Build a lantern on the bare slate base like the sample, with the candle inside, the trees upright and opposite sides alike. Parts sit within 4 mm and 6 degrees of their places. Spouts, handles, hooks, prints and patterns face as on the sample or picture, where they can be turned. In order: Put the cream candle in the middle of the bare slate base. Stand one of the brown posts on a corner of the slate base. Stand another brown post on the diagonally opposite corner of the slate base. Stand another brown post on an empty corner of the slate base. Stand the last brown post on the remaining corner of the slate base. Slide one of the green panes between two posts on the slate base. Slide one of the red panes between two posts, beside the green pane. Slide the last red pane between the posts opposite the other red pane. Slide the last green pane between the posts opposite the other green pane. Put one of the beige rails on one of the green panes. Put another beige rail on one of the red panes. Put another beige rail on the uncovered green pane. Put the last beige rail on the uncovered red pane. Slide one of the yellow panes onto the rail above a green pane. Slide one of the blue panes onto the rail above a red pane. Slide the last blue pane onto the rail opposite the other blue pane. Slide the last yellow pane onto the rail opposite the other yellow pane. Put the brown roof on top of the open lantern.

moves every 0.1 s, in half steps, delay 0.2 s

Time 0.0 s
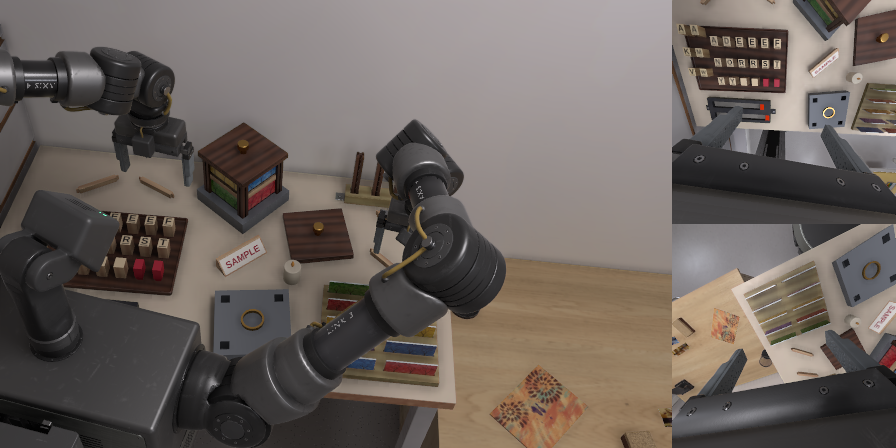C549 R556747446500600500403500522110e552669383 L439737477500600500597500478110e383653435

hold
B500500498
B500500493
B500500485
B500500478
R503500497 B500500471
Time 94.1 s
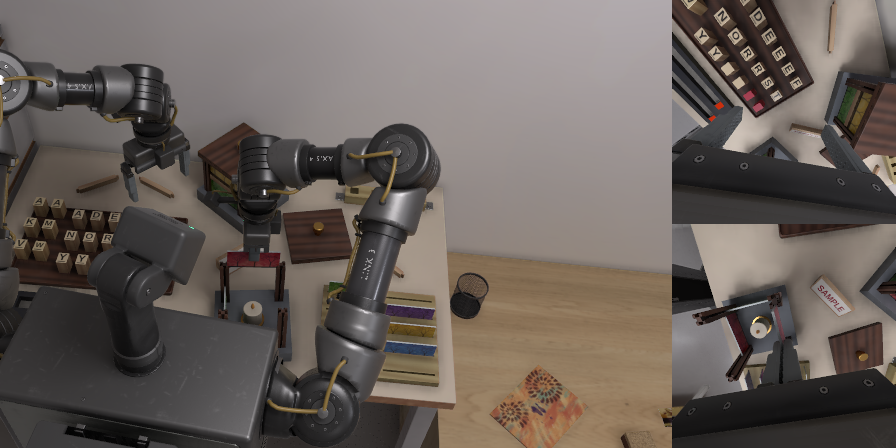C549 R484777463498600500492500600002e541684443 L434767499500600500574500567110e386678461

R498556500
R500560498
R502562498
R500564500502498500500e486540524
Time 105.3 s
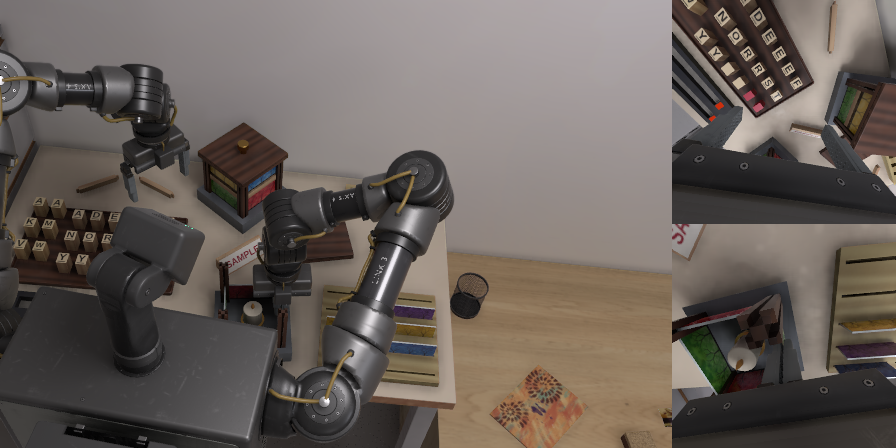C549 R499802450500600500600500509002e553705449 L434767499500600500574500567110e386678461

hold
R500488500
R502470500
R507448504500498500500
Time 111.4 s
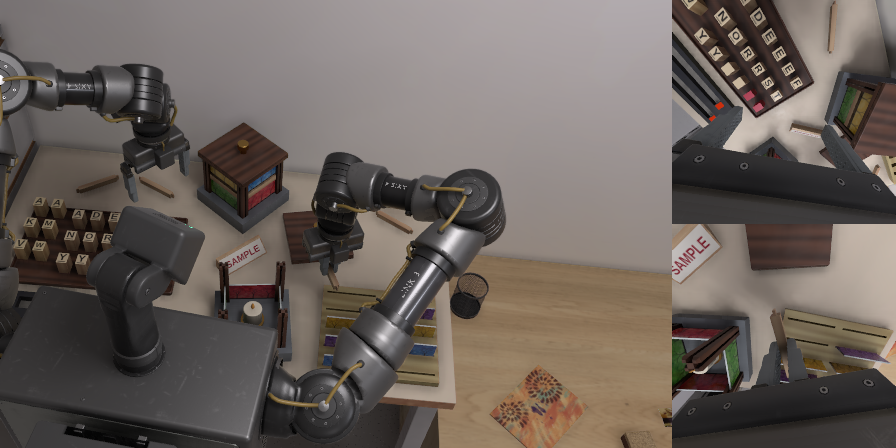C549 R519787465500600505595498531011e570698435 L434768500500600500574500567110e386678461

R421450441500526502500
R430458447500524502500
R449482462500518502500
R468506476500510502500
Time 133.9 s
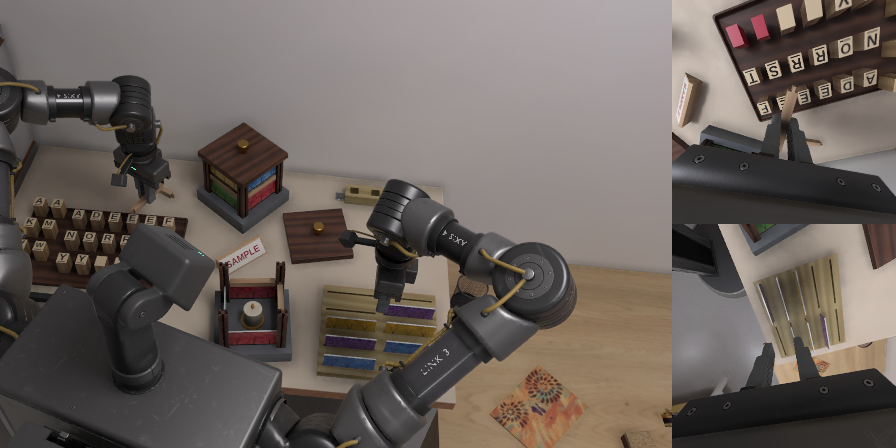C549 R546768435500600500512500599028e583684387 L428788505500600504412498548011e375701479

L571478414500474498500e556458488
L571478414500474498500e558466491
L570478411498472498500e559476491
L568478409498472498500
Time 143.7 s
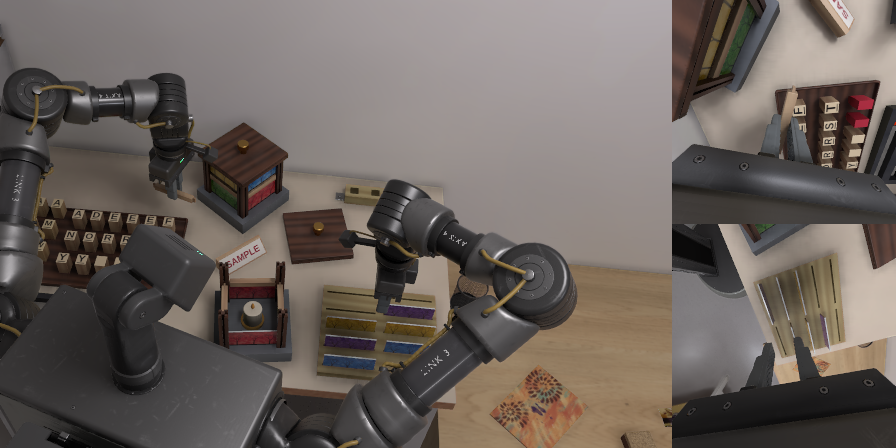C549 R546767435500600500512500599028e584684387 L440790511498600501467500406011e390702482

L556472406500486502500e535464483
L556472406500486502500e538472486
L557470404498486502500e544464479
L556470406498484502500e549456472
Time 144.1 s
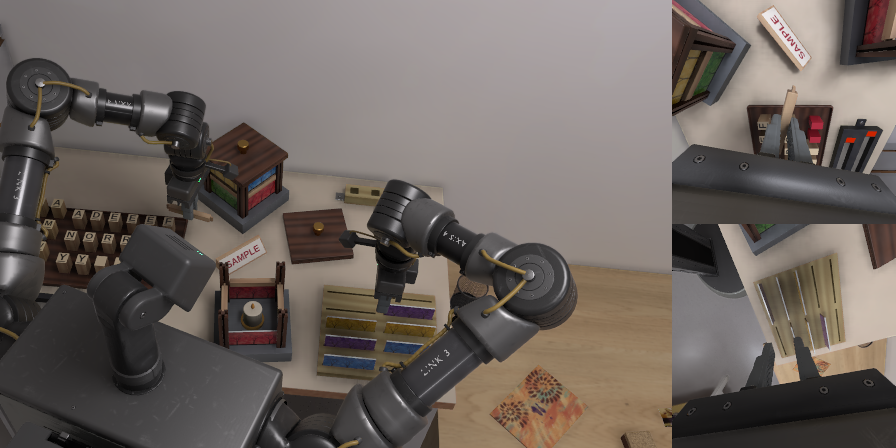C549 R546767435500600500512500599028e583684387 L452784492497600501476500403011e397695479

L556470406500484502500e551462473
L556470406500486502500e553470475
L556470406500486500500e555476474
L554470406498486500500e558478472
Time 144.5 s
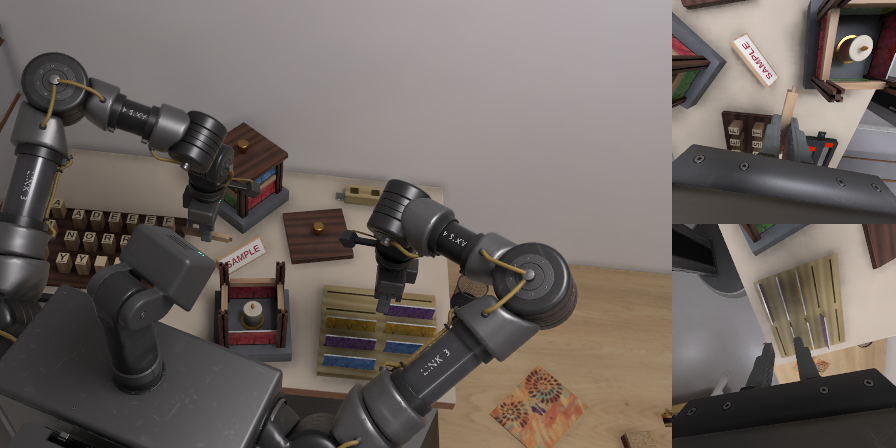C549 R546768435500600500512500599028e583684387 L463778473495600500487500401011e408687473

L554472406498486502500e560478469
L554470408500486502500
L553472410500486502500
L553480412500486500500
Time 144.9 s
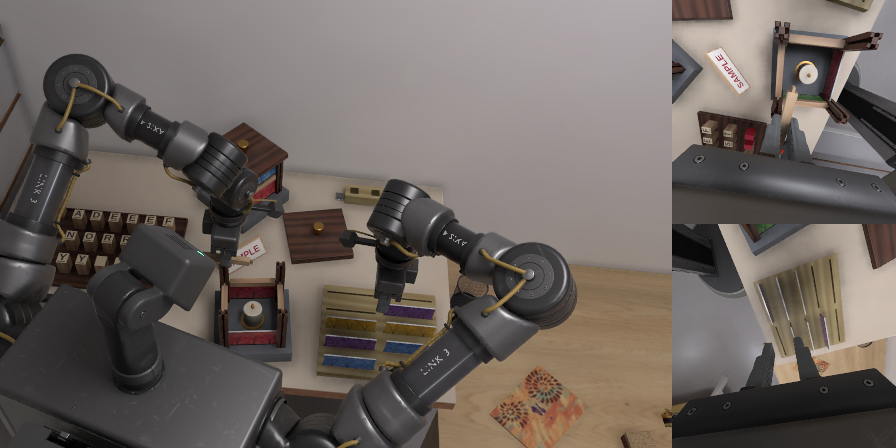C549 R546768435500600500512500599028e583684387 L475771454495600500497500400011e420682467

L547492419500488500500
L537514439500490500500
L524534458
L513544480498496500500
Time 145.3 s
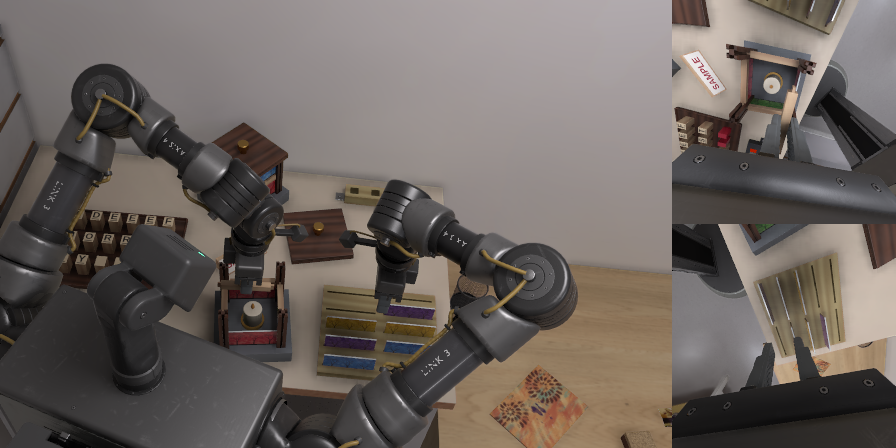C549 R546768435500600500512500599028e583684387 L484770437494600500506500400011e433682460

L504542493
L500526498500500500500
hold
hold
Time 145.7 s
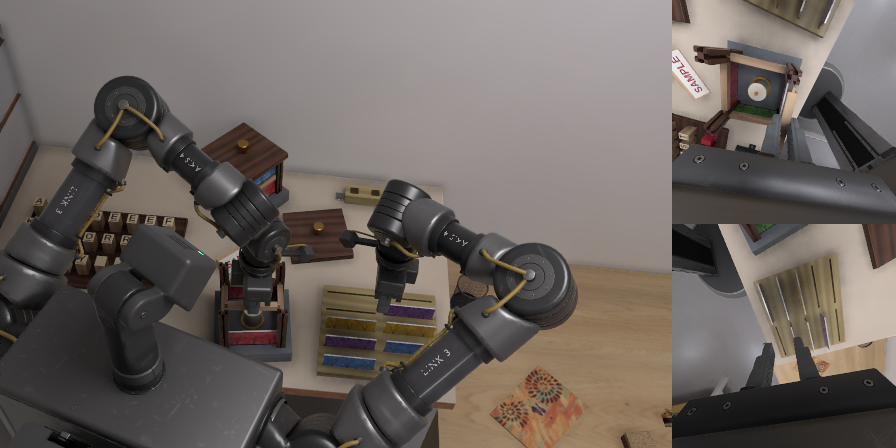C549 R546768435500600500512500599028e583684387 L486778435494600499508500400011e438687461

hold
hold
L500508500
L502514500500498500500
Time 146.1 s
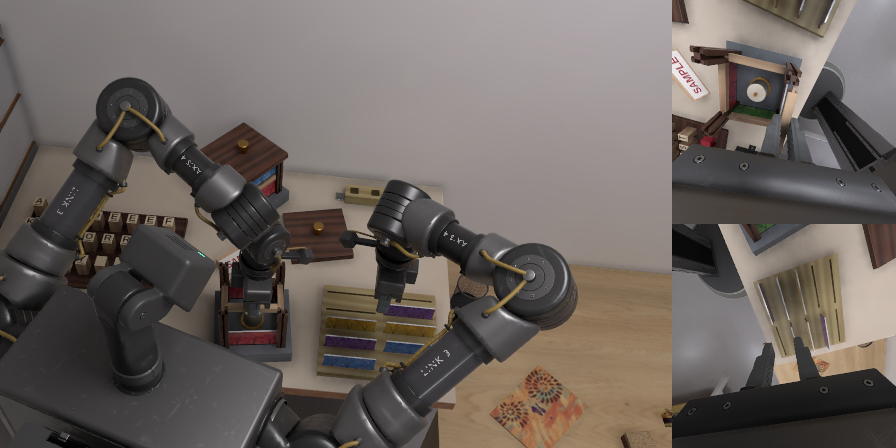C549 R546768435500600500512500599028e583684387 L486778434494600500508500400011e438687461

L502516500
L502512500e504502499
L502514498501500496500
L500518500500500492500
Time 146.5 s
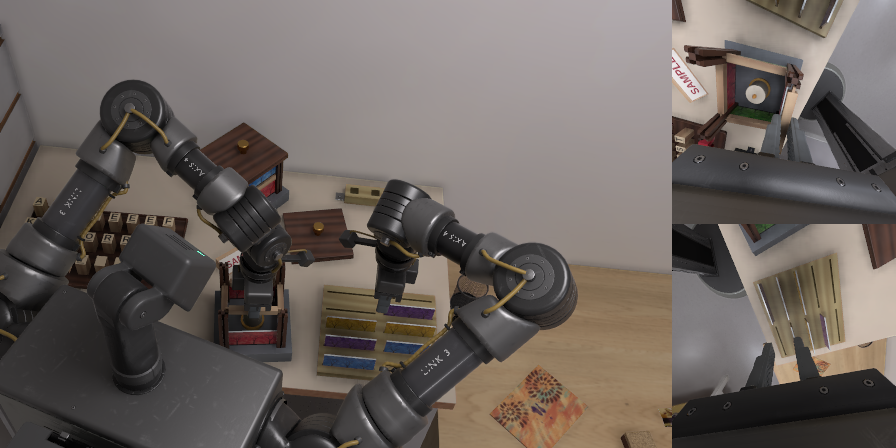C549 R546768435500600500512500599028e583684387 L487781434494600499508500400011e439689462

L498532500500500492500
L498546502500500492500
L500556500
L502558500
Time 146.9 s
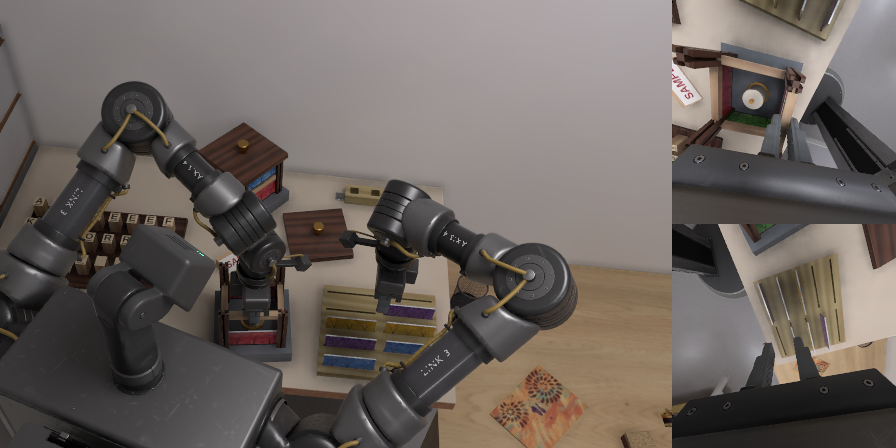C549 R546768435500600500512500599028e584684387 L487787434499600500508500400011e439693465

L500548500
L500530500
L498514500
hold
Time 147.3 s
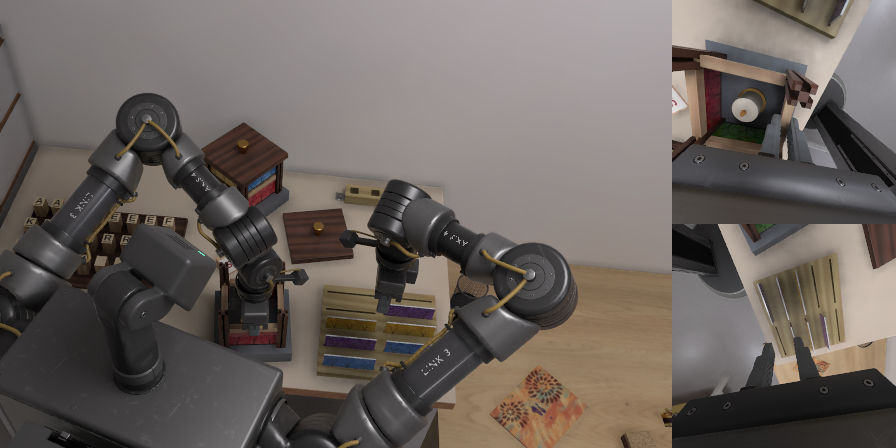C549 R546768435500600500512500599028e584684387 L487797435500600500508500400011e442700467

hold
hold
L500502500500500500517
hold
hold
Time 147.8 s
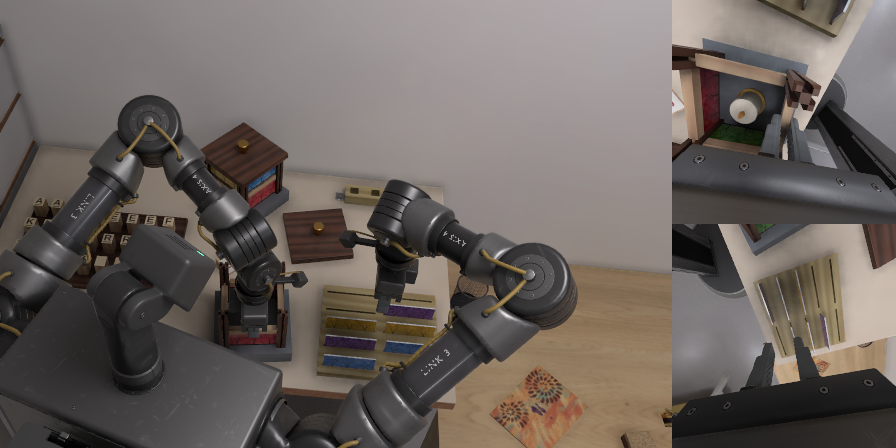C549 R546768435500600500512500599028e584684387 L487797435500600500508500400011e442701467

hold
R502502500500500500492 L500496500
R511510507 L498476500
R524524514500498500500 L495454503e479460491
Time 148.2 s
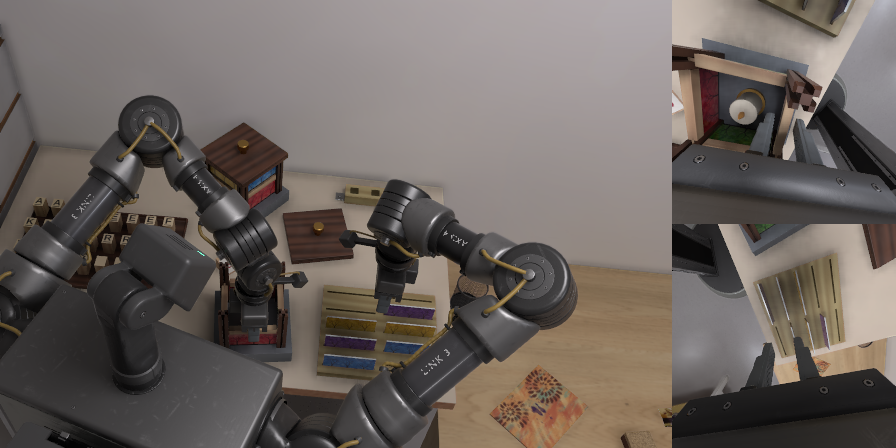C549 R546768435500600500512500599028e584685387 L487797435500600500508500400028e442701467

R536538523500496500500 L489428514
R547550529500494500500 L478414526
R556558535500494500500 L459416544
R559564538500494500500 L443430561
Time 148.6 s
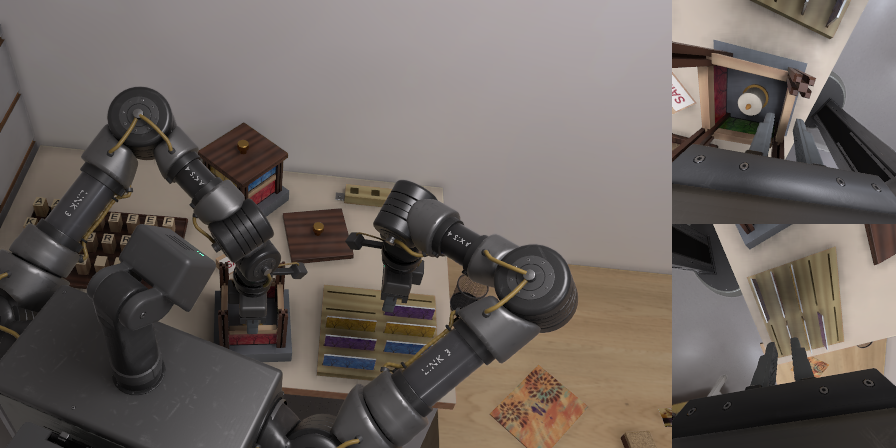C549 R552774438500600500511500599020e586690389 L485786436500600500508500400028e435691466

R556570535 L429450576
R547574529500496498500e512542521 L424470583e399482522
R532574520e507540522 L421482587
R520568513e508538518 L421486585
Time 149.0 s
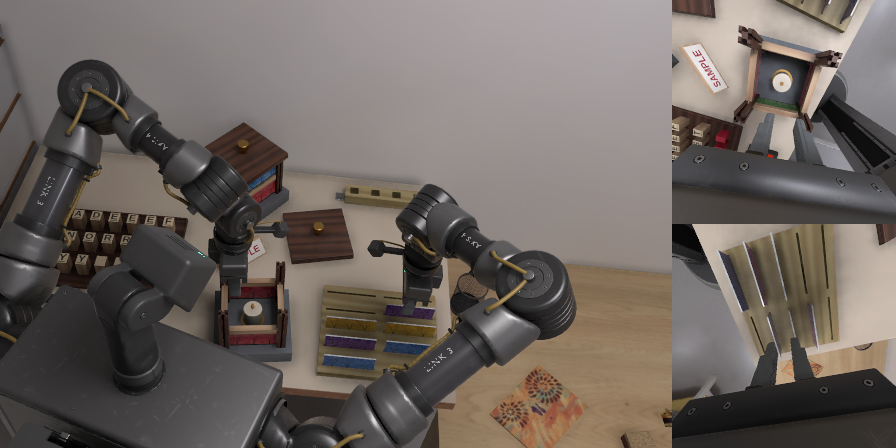C549 R563787446499600499507501600020e589699394 L473773449500600500508500400028e414684470

R509554506502498500500e508532512 L419488586
R504540501 L419488586
R500520500 L419490586e418490491
L421490585e425486485
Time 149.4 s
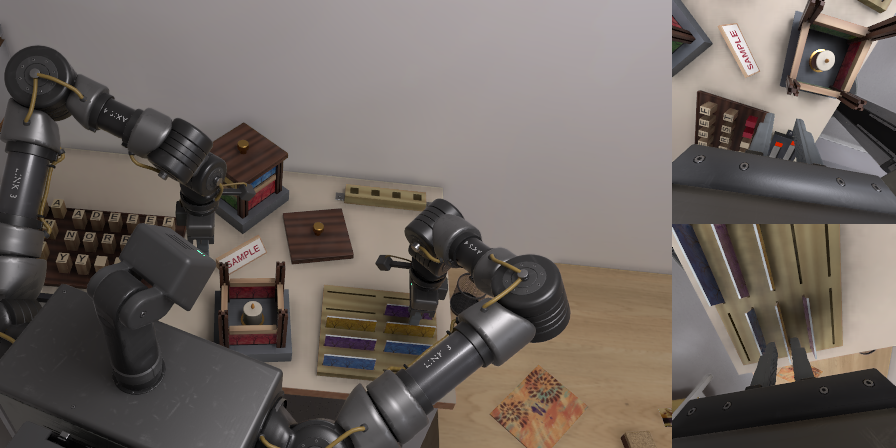C549 R567800448500600500505500600020e590706397 L456771467500600499508499400028e394685473

R500500500 L429488578e437494490
L434488571
L448492558
L462496541
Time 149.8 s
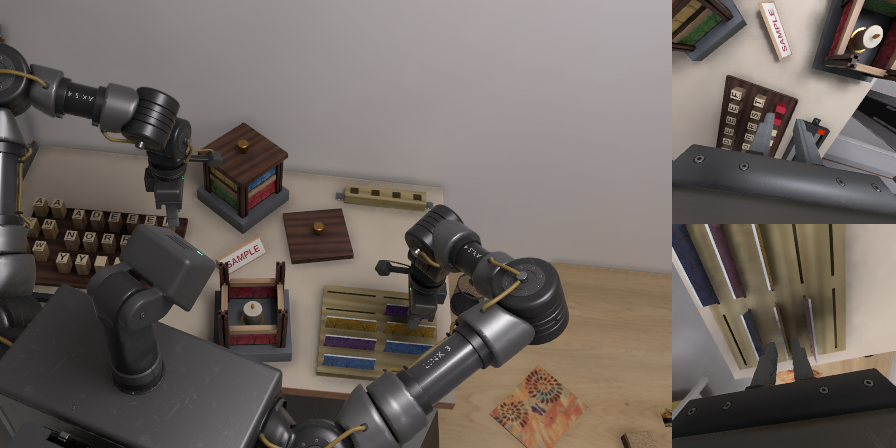C549 R567802448500600500505500600020e590707397 L441768484500600499508499400028e380684471

L481498520
R500498498
hold
hold
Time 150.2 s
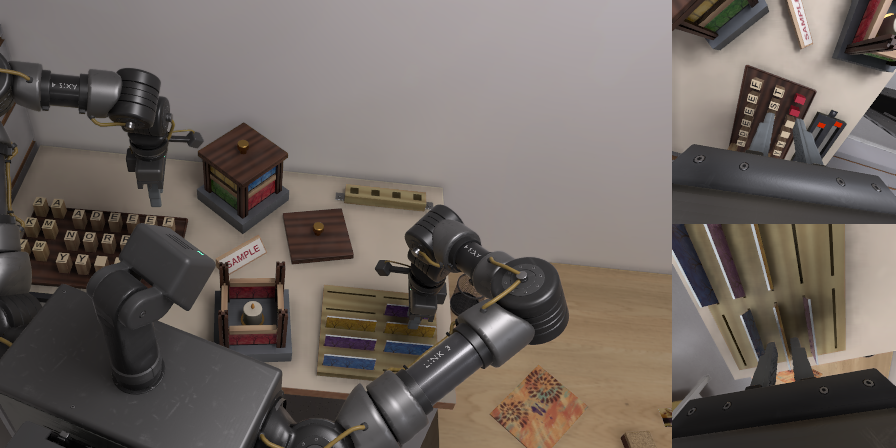C549 R567802448500600500505500600020e590707397 L434768491500600499508499400028e377684471

hold
R500516500
R500532500
R500538498e506532508
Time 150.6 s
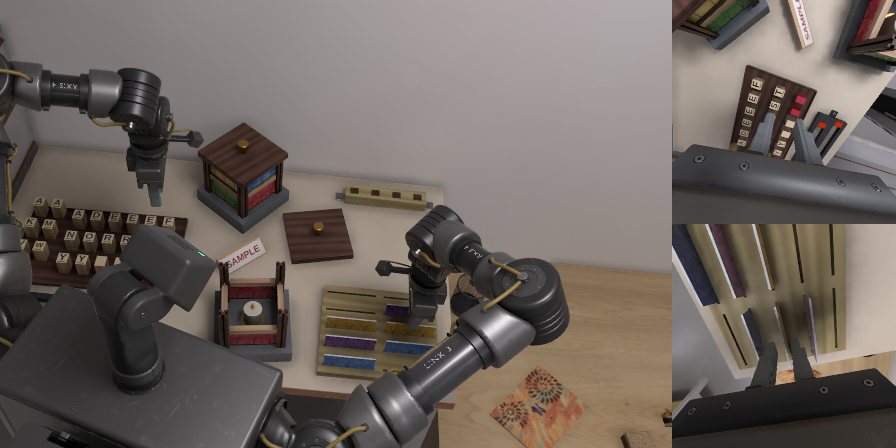C549 R567802448500600500505500600020e590707397 L434767491500600500508500400028e377684471

R500532498e509536504
R500520498e508526502
Re504512501
hold
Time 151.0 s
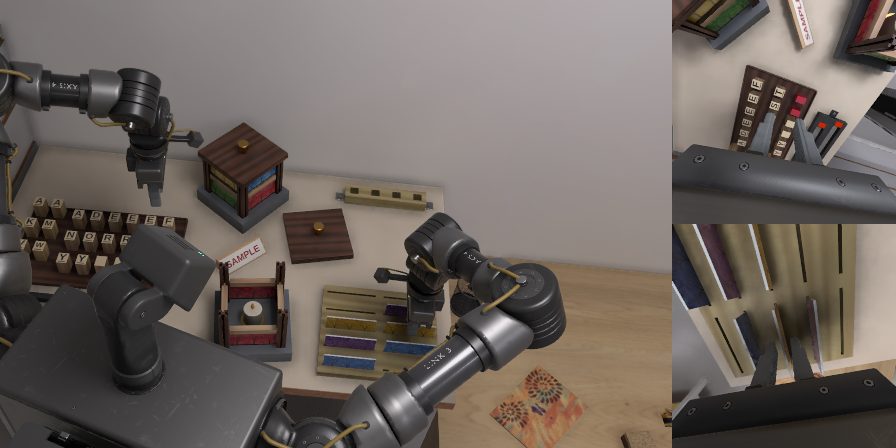C549 R567809448500600500505500600020e592714398 L434768491500600500508500400028e377684471

R498498500500500500480
hold
hold
hold
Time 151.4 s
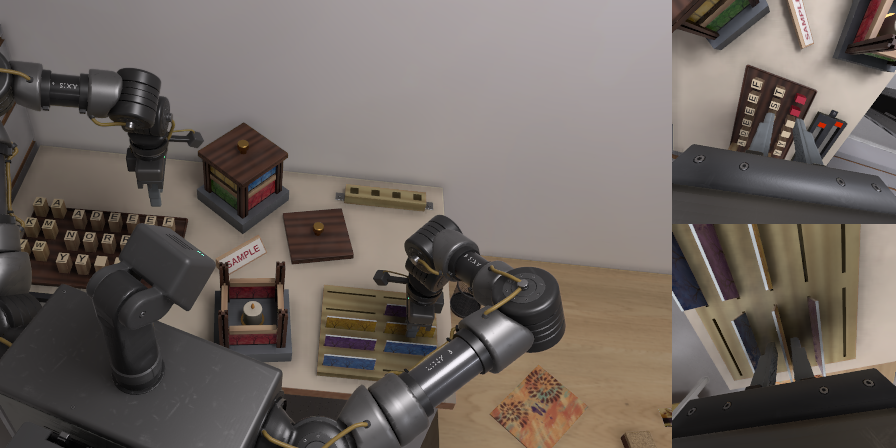C549 R567809448500600500505500600019e592714398 L434768491500600500508500400028e377684471

R500496500
R498480500500502500500
R496458499
R488434499500506500500
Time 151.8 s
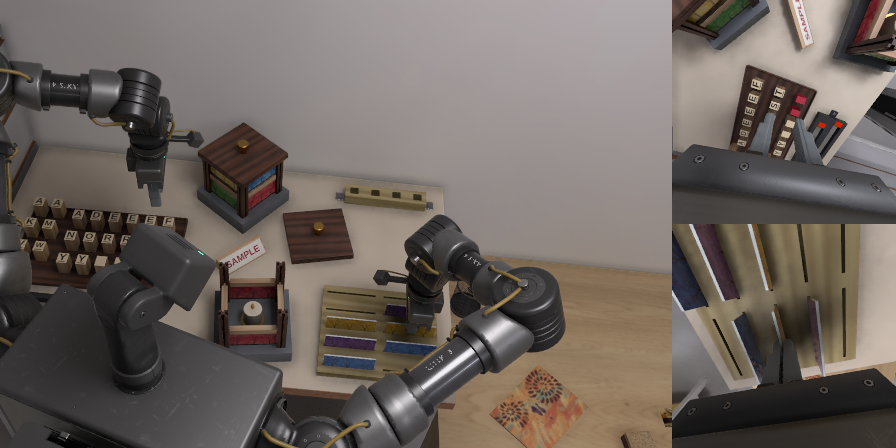C549 R567809448500600500505500600002e592713398 L434768491500600500508500400028e377684471

R476418499500510500500
R455410500500518500500
R438414500500526500500e468442505
R424430501500532500500e456434513
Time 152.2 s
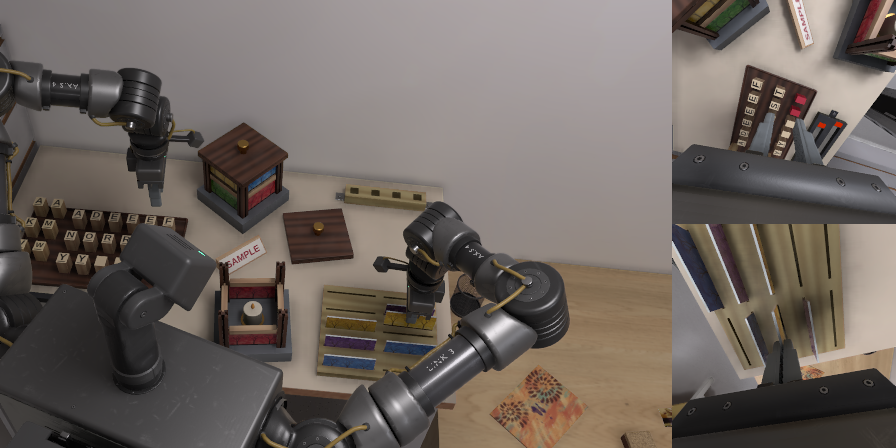C549 R564795448500600501511499599002e590704396 L434767491500600500508500400028e377684471

R414446501502536500500e455442518
R410460500502538500500
R412468498502538502500
R414474499502538502500
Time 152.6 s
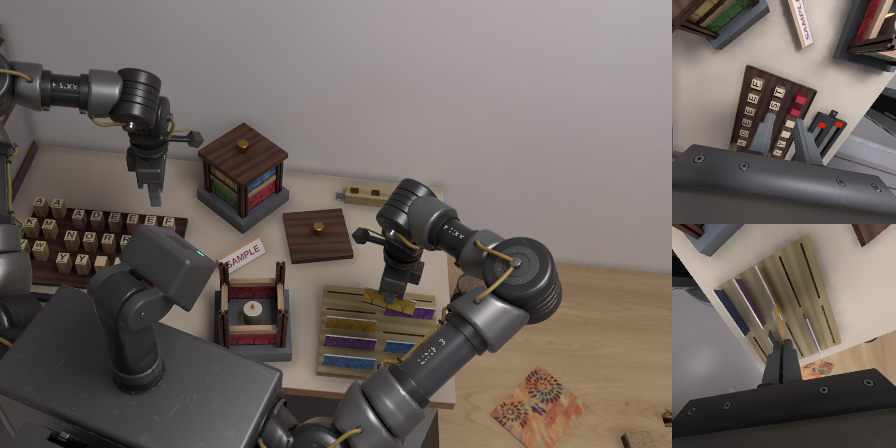C549 R548781448500600502534498594002e581693400 L434767491500600500508500400028e377684471

R412474500502538502500
R410474500500538502500
R412474500500538502500
R412474500502538500500e442474528
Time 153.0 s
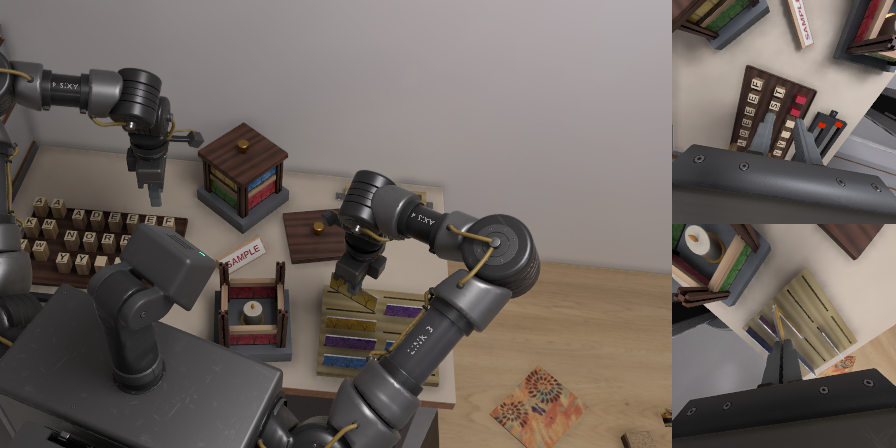C549 R529775448500600503558498582002e572689406 L434768491500600500508500400028e377684471

R412474498502538500500e438474527
R412472498502538502500e439476525
R412472500502538502500
R410472500502538502500
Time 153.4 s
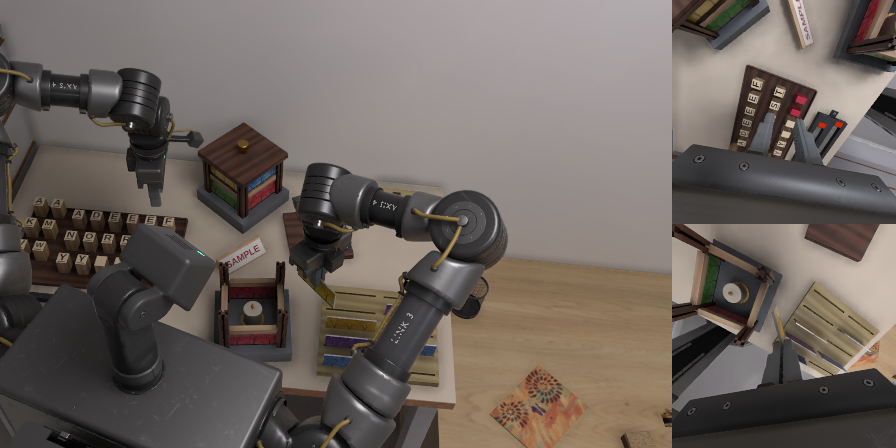C549 R511770447500600503578497563002e559684412 L434768491500600500508500400028e377684471

R412474500502538502500
R410472500502540502500
R414476499502538502500
R416482499502536502500e430482511
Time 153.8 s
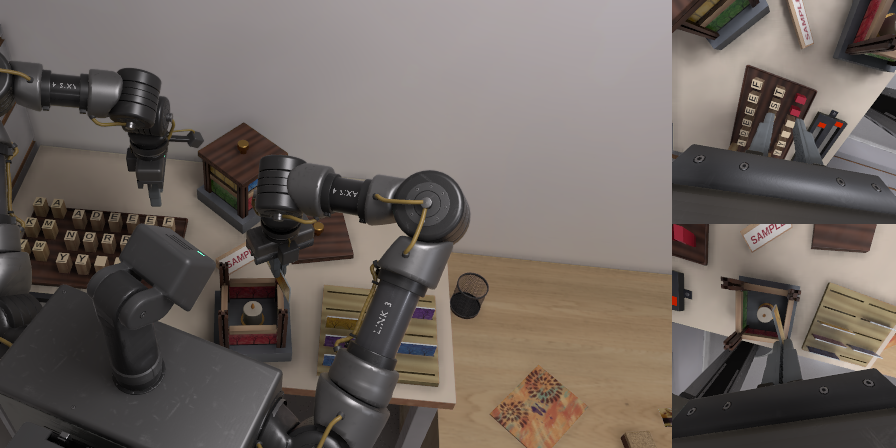C549 R493764447500600504592498540002e545680417 L434768491500600500508500400028e377684471

R422494499502534502500e430478502
R440516501502526502500e445492508
R457536500502518502500
R475544501502510502500
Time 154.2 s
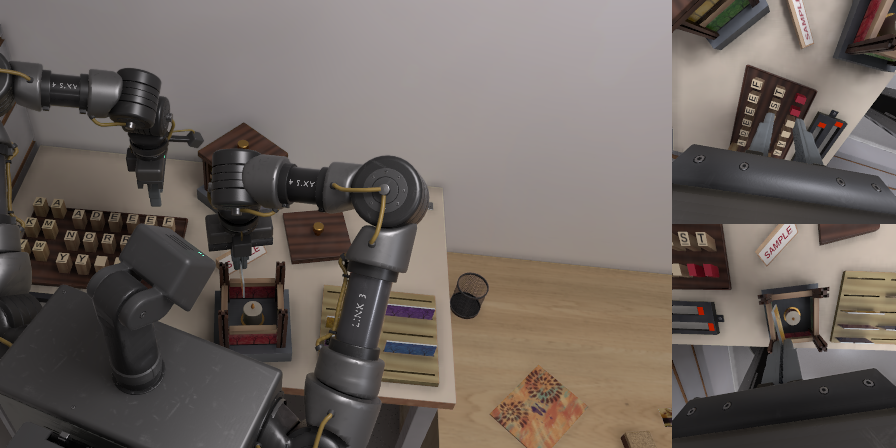C549 R476762447500600505599499515002e531677419 L434768491500600500508500400028e377684471

R492540500
R500524500
R500508498
hold
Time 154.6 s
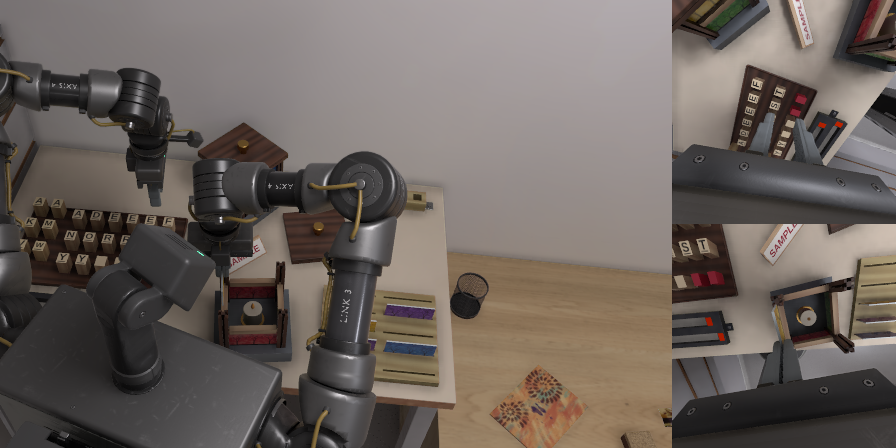C549 R471770447499600506600500509002e528682423 L434768491500600500508500400028e377684471

hold
hold
R502500500500502500500
R502502500
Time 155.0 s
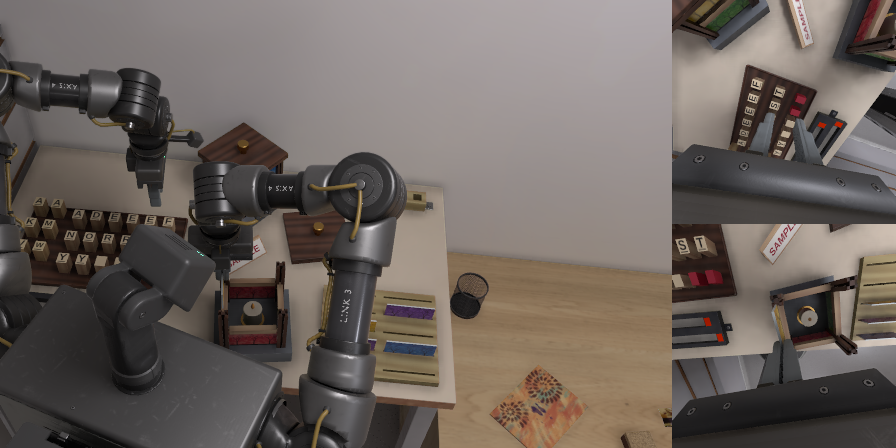C549 R471770447499600506600500509002e528682423 L434767491500600500508500400028e377684471

R500506500
R500512498
R500514498
R500514498
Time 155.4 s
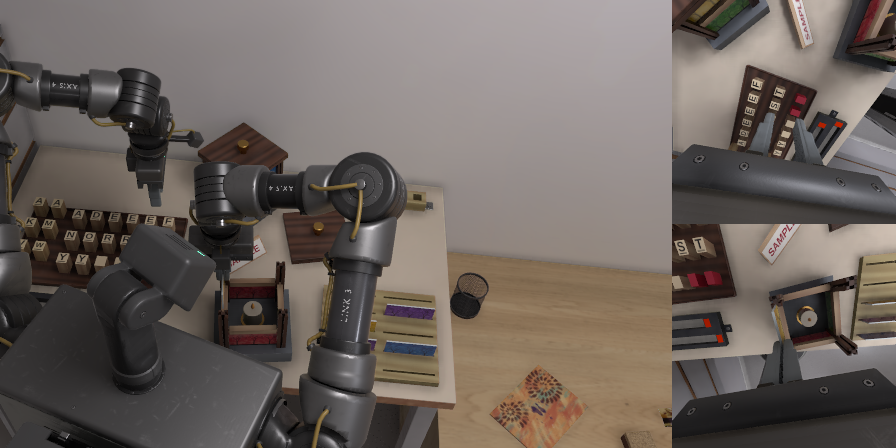C549 R471771447499600506600500508002e528683424 L434767491500600500508500400028e377684471

R500516500496500499500
R500518500494500499500
R500526502492500498500
R499534504492500500500
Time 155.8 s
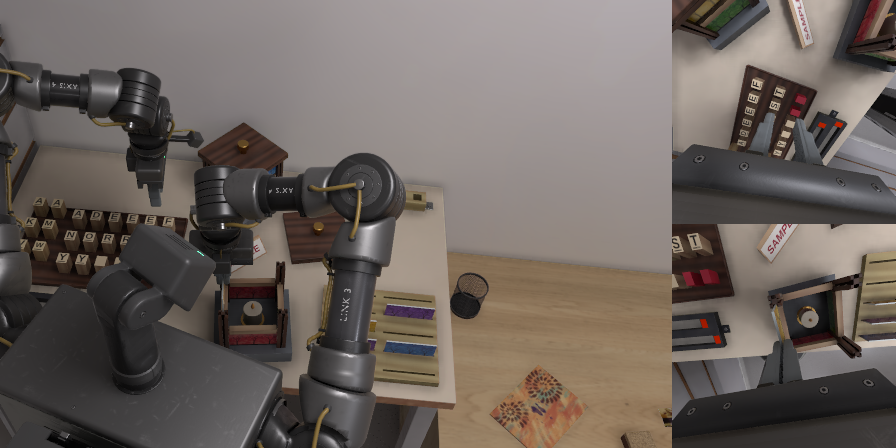C549 R471775447500600504600500508002e527685426 L434767491500600500508500400028e377684471

R502540502
R502540502
R502536500
R500528500
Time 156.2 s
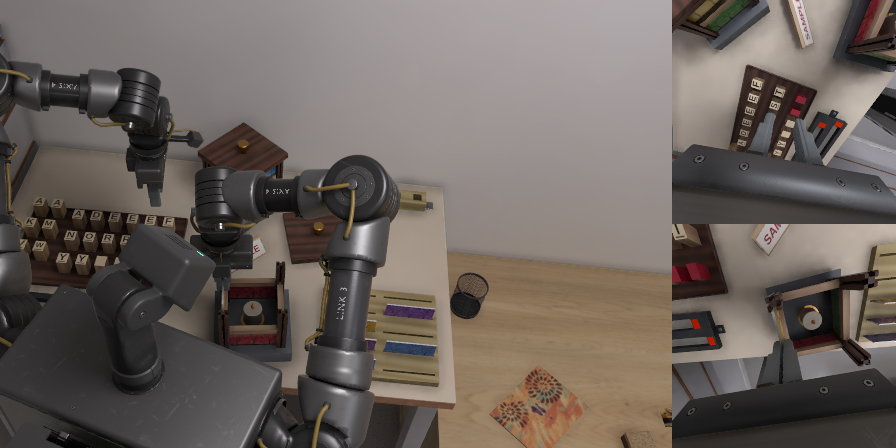C549 R471782448500600500600500508002e527691429 L434768491500600500508500400028e377684471

R500514498
R500504500
hold
hold
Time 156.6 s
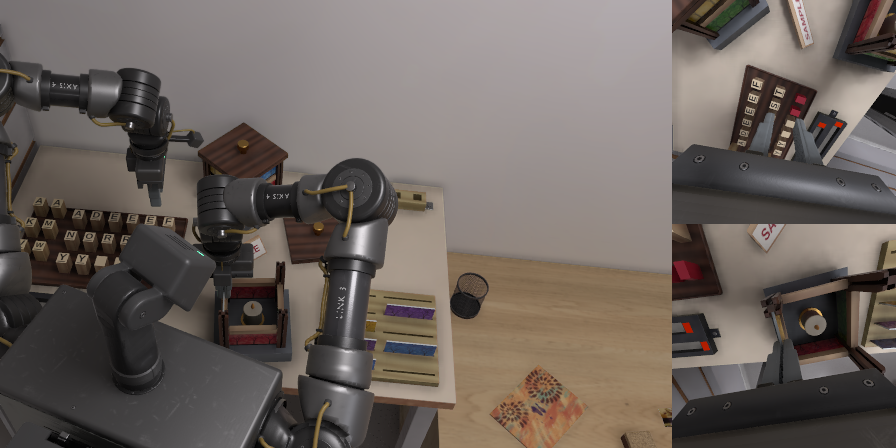C549 R471786448500600500600500508002e527693431 L434767491500600500508500400028e377684471

R500502500500500500518
hold
hold
hold
hold
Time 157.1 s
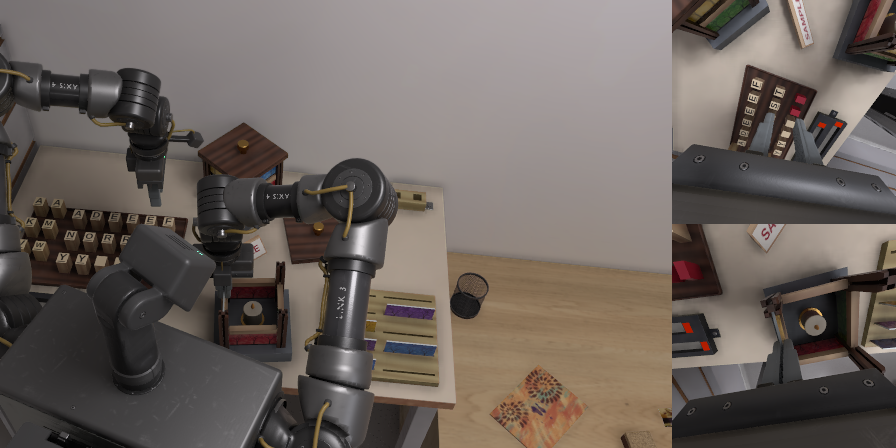C549 R471786448500600500600500508014e527693431 L434768491500600500508500400028e377684471

hold
R502488498
R504466499
R517446498500508500500
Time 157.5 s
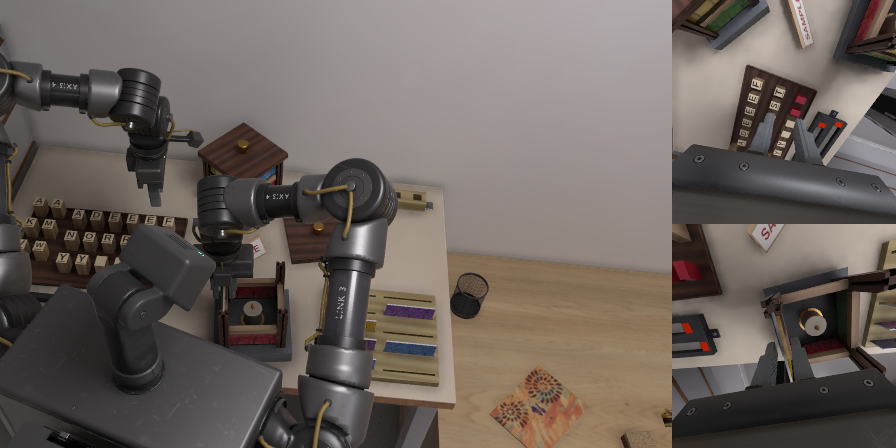C549 R471786448500600500600500508020e527693431 L434767491500600500508500400028e377684471

R536434494500520500500
R557444493500530500500e551462465
R570470491500536500500
R578496491498538500500
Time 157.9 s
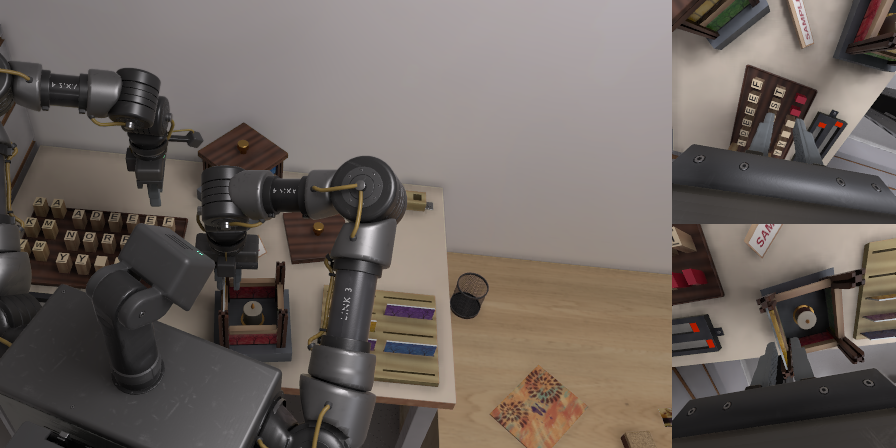C549 R476775447500600500600500499020e534685425 L434768491500600500508500400028e377684471

R580512490498540500500
R578518491500540500500
R578520491500540500500
R578520489500540500500
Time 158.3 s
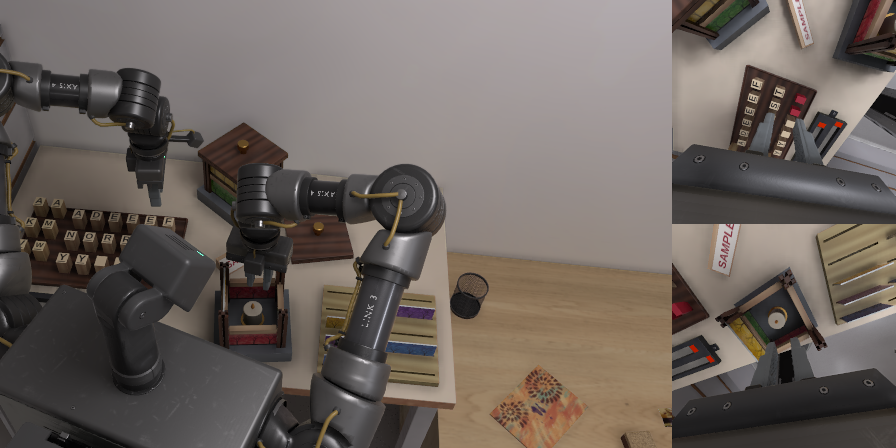C549 R492775445500600500596500472020e549687421 L434768491500600500508500400028e377684471

R578522489500540498500
R578520489500540498500e560514471
R578520489498542500500e561514467
R576520491500540500500
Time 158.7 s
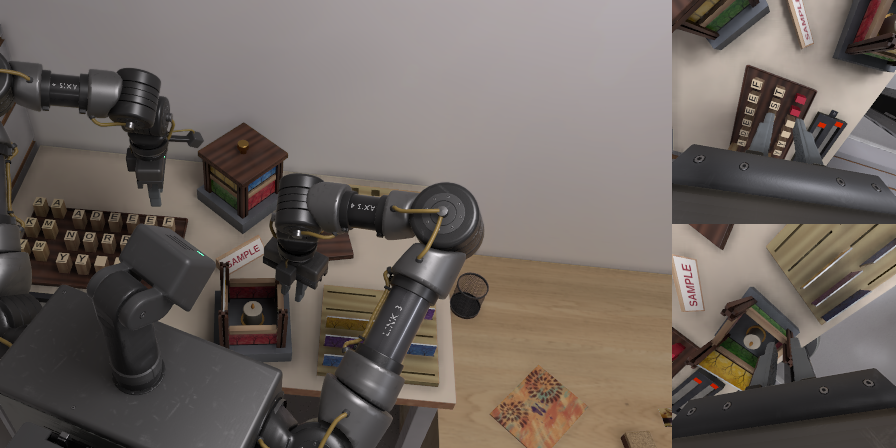C549 R509779443500600500584500445020e563691416 L434767491500600500508500400028e377684471

R578522491500540500500
R580522490500540500500e553514459
R580520490500540500500e543500454
R576518489500540498500e541502456
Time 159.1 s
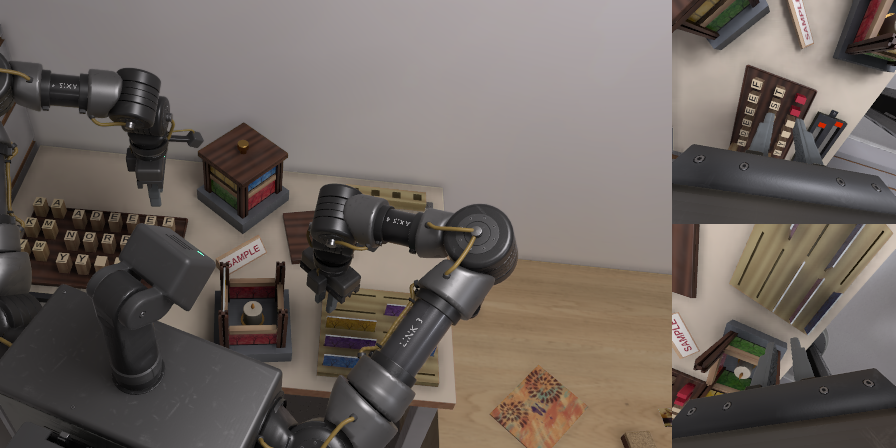C549 R525783441500600500564500423020e575695408 L434768491500600500508500400028e377684471

R576518491500540498500e544516461
R578520491500542500500e546522459
R578522491500540500500
R580522490500540500500
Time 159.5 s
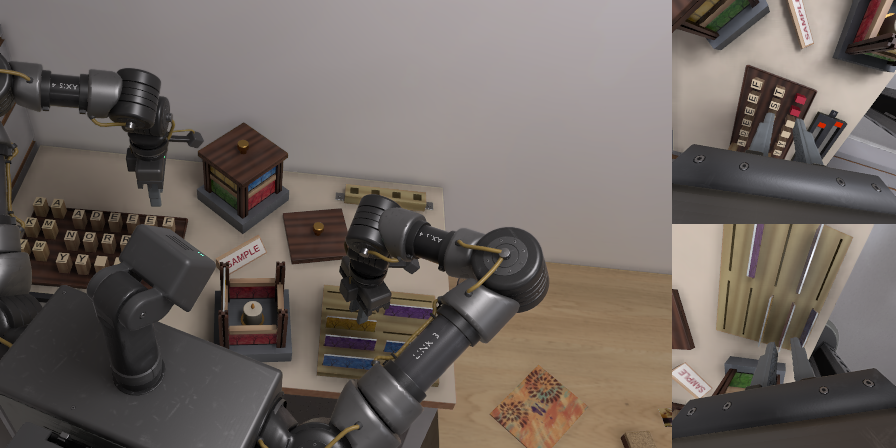C549 R541787440500600500539500408020e584697399 L434767491500600500508500400028e377684471

R580520490500540500500
R574526490500540500500
R568536491500536498500
R553544494500526498500
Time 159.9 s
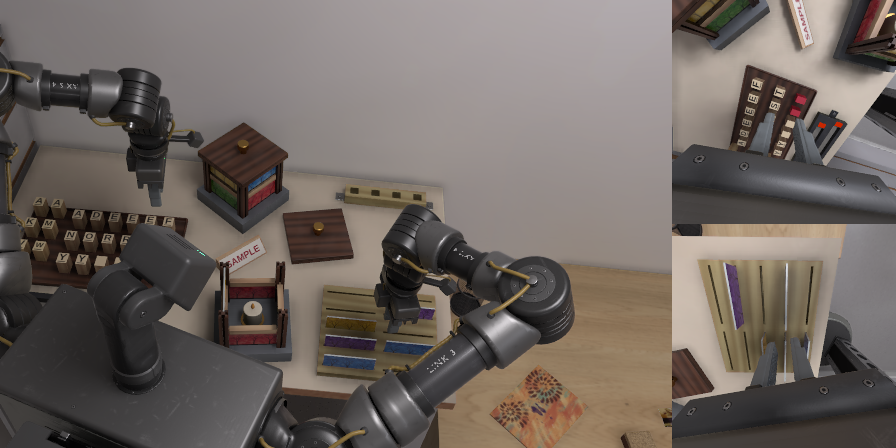C549 R557792438499600500511500401020e593703390 L434768491500600500508500400028e377684471

R530546496500514500500
R510534500500506500500
R502516498
hold
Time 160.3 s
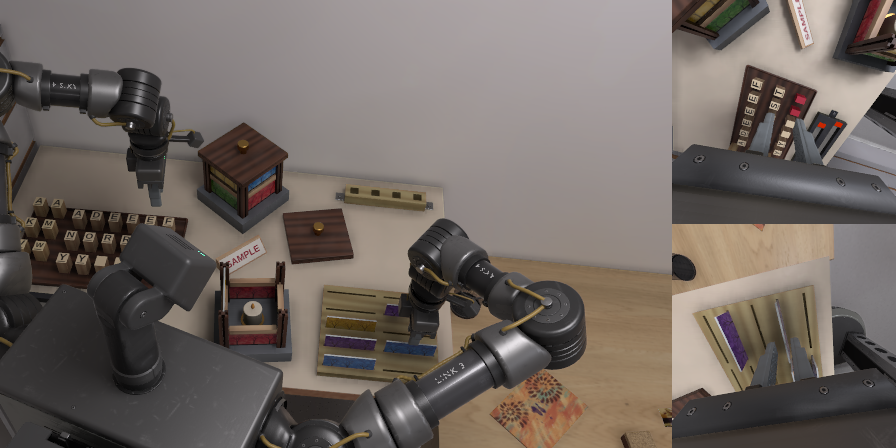C549 R567801437499600500495500400020e597710388 L434767491500600500508500400028e377684471

hold
hold
R500516502e496502507
R498532502
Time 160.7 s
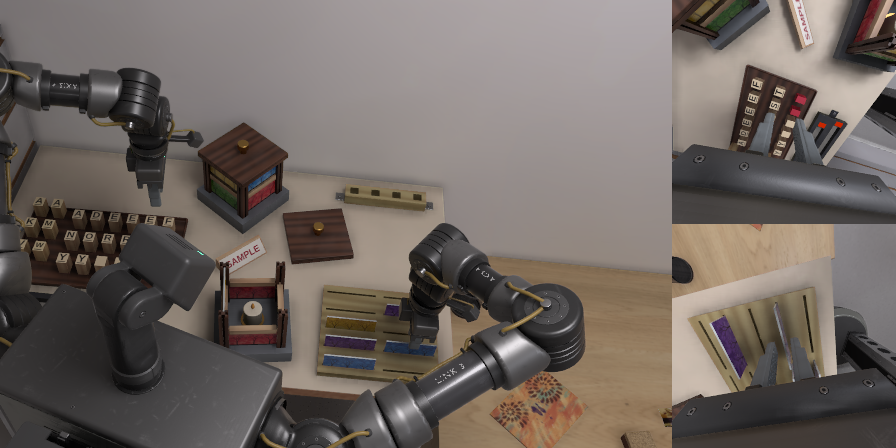C549 R567802436500600500494500400020e597710388 L434767491500600500508500400028e377684471

R498538500
R498532500
R500518500
R500506500
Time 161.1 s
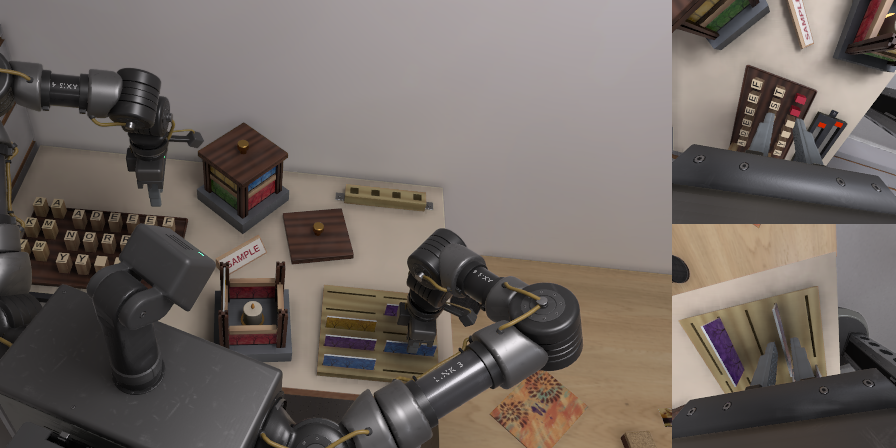C549 R566808437500600500495500400020e597713390 L434768491500600500508500400028e377684471

hold
R498500500500500500480
hold
hold
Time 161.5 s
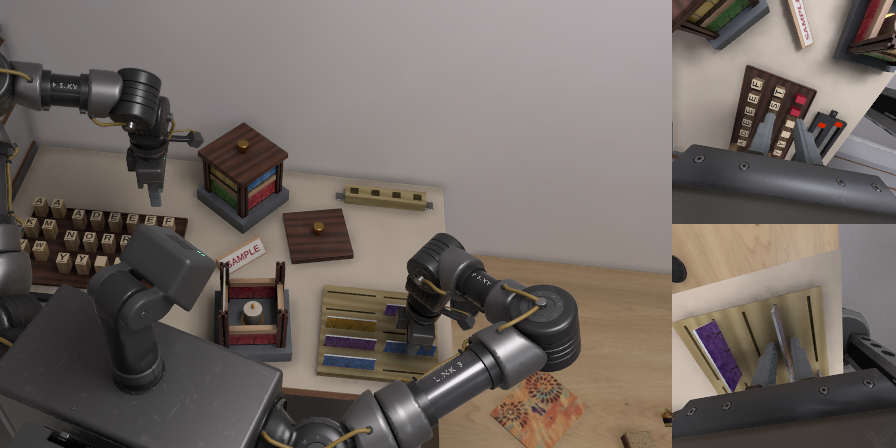C549 R566809437500600500495500400020e597714390 L434767491500600500508500400028e377684471

hold
R500496500
R500478500
R496456499
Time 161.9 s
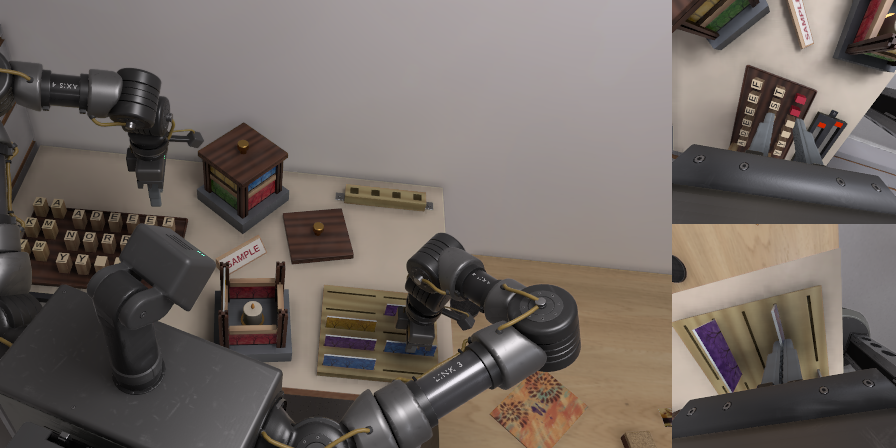C549 R566809437500600500495500400002e597714390 L434767491500600500508500400028e377684471

R486430499
R474414498500498498500
R455408500e473434500
R437412498498496498500
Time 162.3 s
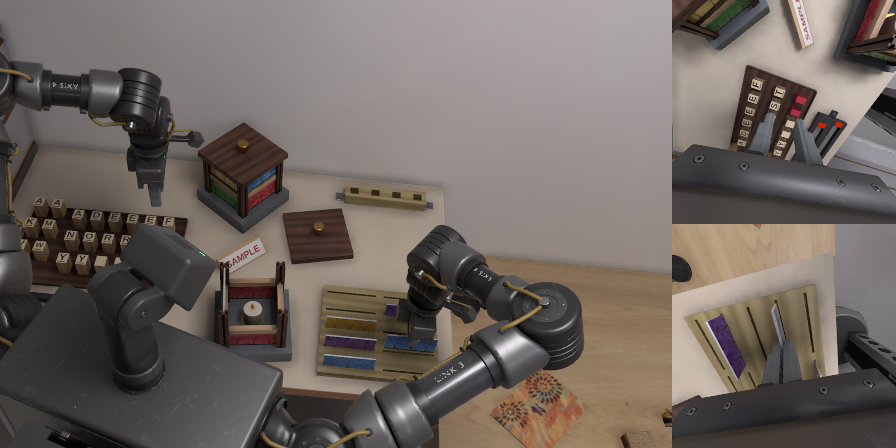C549 R565799437500600500495500400002e595706388 L434768491500600500508500400028e377684471

R416424499e450428523
R404440499498496500500e440428529
R398452497498494500500e436438537
R394458496500494498500e435450541
